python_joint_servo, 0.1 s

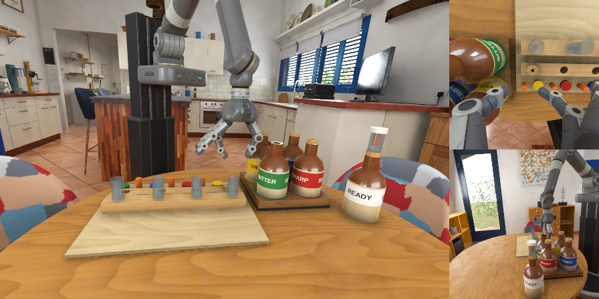R joints 17 49 2 107 -9 29 113, 559 -132 155, 0 2 -100, -71 -71 -1, 57, tips 0 -41 176, 30 125 157, 0 39 178, -30 125 157. Torso joints 887. Camera 936 -707 348, -58 77 -26, 79 61 5
arm.servo_j([0.297, 0.852, 0.036, 1.861, -0.153, 0.501, 1.978])
arm.gripper.move(0.057)
arm.move_thumb(0.000, -0.041, 0.176)
arm.move_index(0.030, 0.125, 0.157)
arm.move_middle(0.000, 0.039, 0.178)
arm.move_ring(-0.030, 0.125, 0.157)
torso.move(0.887)

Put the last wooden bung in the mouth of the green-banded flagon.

arm.servo_j([0.321, 0.949, 0.020, 1.819, -0.138, 0.432, 1.964])
arm.move_middle(0.000, 0.039, 0.177)
